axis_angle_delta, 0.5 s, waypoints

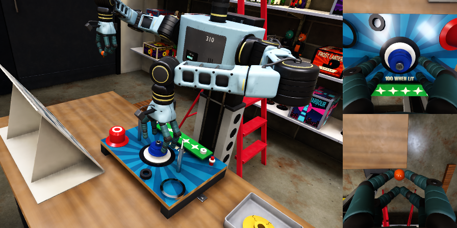R 306 -394 221, 0 0 -100, 0 -100 0, 16, tips 19 -17 131, 19 15 130, -19 6 128, -19 -6 128. L 442 147 108, 0 0 -100, 1 -100 0, 69, tips 19 42 130, 19 -43 131, -19 -43 131, -19 42 131. Base. Camera 850 576 534, -63 -60 -49, -73 68 10

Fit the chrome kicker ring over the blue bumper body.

right position: 0.0 0.0 0.0; gripper: 0.0; thumb: 0.0 1.0 -0.4; index: -0.6 -1.5 -0.6; middle: 0.0 -0.7 -0.3; ring: 0.0 0.7 -0.3
left position: 2.3 4.9 8.2; rotation: 0.48 0.87 -0.11 0.1; gripper: 7.0; thumb: 0.0 0.0 0.0; index: 0.0 -0.1 0.0; middle: 0.0 -0.1 0.0; ring: 0.0 0.1 0.0
base: 0.0 0.0 0.0
